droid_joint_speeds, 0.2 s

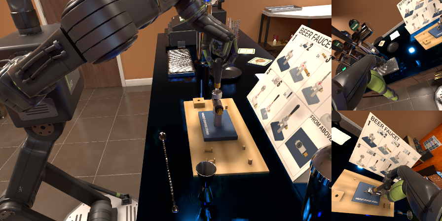R joints 122 34 -102 96 80 -87 81, 544 -159 1169, 0 1 -100, 93 -36 0, 18, tips 14 31 124, 24 62 125, 6 64 125, -10 41 58, -21 40 53. L joints 117 67 -58 127 101 -110 61, 322 261 1250, 0 0 -100, -100 0 0, 96, tips 15 12 123, 21 -106 124, 4 -106 125, -13 -107 122, -28 -104 102. Torso joints 440. Base. Camera 329 -750 1406, 8 85 -53, 99 -14 -8

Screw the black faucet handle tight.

[0.05, -0.69, -0.27, -0.66, 0.29, -0.96, 1.66, 0.97, 0.000, 0.000, 0.000, 0.000, 0.000, 0.000, 0.000, 0.000, 0.000, -0.002, 0.004, -0.008, -0.001, 0.003, -0.005, 0.00, 0.00, 0.00, 0.00, 0.00, 0.00, 0.00, 0.00, 0.000, 0.000, 0.000, 0.000, 0.000, 0.000, 0.000, 0.000, 0.000, 0.000, 0.000, 0.000, 0.000, 0.000, 0.000, -0.001, 0.000, 0.000, 0.00]
